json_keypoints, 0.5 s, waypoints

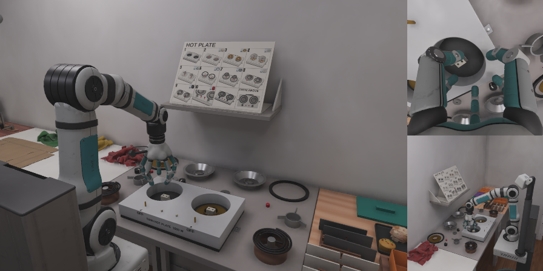R 463 46 98, -2 0 -100, 100 0 -2, 78, tips 0 -47 146, 44 -15 146, 28 38 146, -28 38 146, -44 -15 147. Base. Camera -315 -545 609, 84 43 -33, 45 -89 -1
{"arm": {"points": [465.5, 45.8, 218.3, 413.5, 45.8, 99.6, 511.6, 45.6, 97.2], "thumb": [0.0, -46.6, 146.4], "index": [44.4, -14.8, 146.5], "middle": [27.6, 38.3, 146.2], "ring": [-28.2, 38.2, 146.2], "little": [-44.5, -14.6, 146.6]}, "base": [0.0, 0.0, 0.000]}

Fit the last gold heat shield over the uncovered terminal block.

{"arm": {"points": [452.4, 46.4, 222.7, 401.7, 46.3, 103.3, 500.1, 46.2, 102.1], "thumb": [0.0, -46.6, 146.3], "index": [44.0, -14.7, 146.6], "middle": [28.2, 38.4, 146.1], "ring": [-28.0, 38.0, 146.2], "little": [-44.2, -14.6, 146.6]}, "base": [3.7, 76.5, -0.007]}
